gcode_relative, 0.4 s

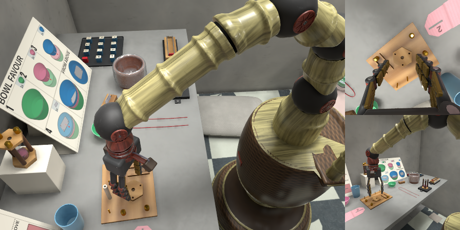R 615 203 70, 0 0 -100, 52 85 0, 70. Camera 520 569 801, -5 -64 -77, -100 8 0

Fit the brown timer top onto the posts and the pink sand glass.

G91 G1 X-1.4 Y0.0 Z-16.8
